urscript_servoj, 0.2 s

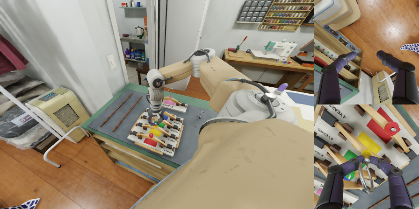R joints 91 54 -109 110 -73 -6 88, 341 -354 116, 0 0 -100, 54 84 0, 6, tips 0 -11 145, 0 11 146. L joints 110 34 -109 109 -78 13 51, 375 249 227, -1 0 -100, 39 92 0, 41, tips 0 29 146, 0 -29 146. Torso joints 635. Base. Head -48 43. Camera 72 -62 649, 49 -55 -68, -75 -67 0
servoj([1.5965, 0.9455, -1.9005, 1.9236, -1.2663, -0.0979, 1.5345]) # right
rq_move(244) # right
set_thumb([0.000, -0.011, 0.145]) # right
set_index([0.000, 0.011, 0.146]) # right
servoj([1.9269, 0.5877, -1.9026, 1.9008, -1.3555, 0.2346, 0.8833]) # left
rq_move(172) # left
set_thumb([0.000, 0.029, 0.146]) # left
set_index([0.000, -0.029, 0.146]) # left
set_torso([0.635])
set_base([0.000, 0.000, 0.0000])
set_head([-0.8420, 0.7488])

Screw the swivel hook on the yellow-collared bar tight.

servoj([1.6195, 0.9403, -1.9378, 1.9293, -1.2446, -0.0926, 1.5840]) # right
rq_move(255) # right
set_thumb([0.000, 0.019, 0.125]) # right
set_index([0.000, -0.032, 0.114]) # right
